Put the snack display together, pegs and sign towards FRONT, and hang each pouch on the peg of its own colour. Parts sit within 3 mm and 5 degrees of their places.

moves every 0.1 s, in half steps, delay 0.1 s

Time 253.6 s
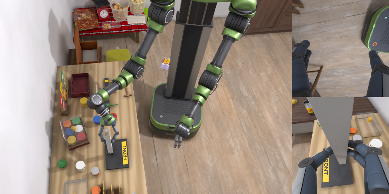C556 R453840406505557418400497492019t500481644i512518646m488518646e486816519 L559893441500600500512500599126t500575645i512426647m488426647e599809494

hold
hold
R504512500
R506526499499500498500
R508534498
R507534501
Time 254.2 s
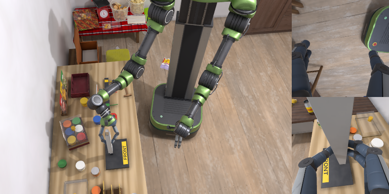C556 R454842406505557418400497492019t500481644i512518646m488518646e486816519 L559893441500600500512500599126t500575645i512426647m488426647e599809494

R505528502
R504528503
R502530504
R501536502
R501536502
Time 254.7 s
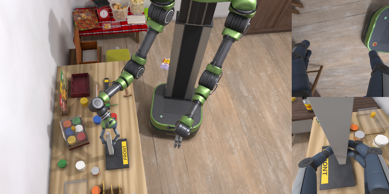C556 R454849406506557418400498492019t500481644i512518646m488518646e486816519 L559893441500600500512500599126t500575645i512426647m488426647e599809494

R501530502
R504520503
R504510503
hold
hold
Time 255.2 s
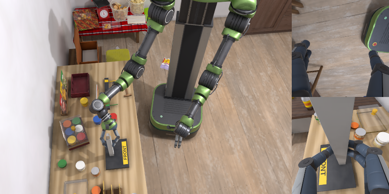C556 R454853406506556418400498492019t500481644i512518646m488518646e486816519 L559893441500600500512500599126t500575645i512426647m488426647e599809494

L501498502
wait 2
Rt500520492i500481492m500481492
Rt500507498i500493498m500493498
Rt500499500i500501500m500501500
Rt500498500i500502500m500502500
Rt500497500i500503500m500503500
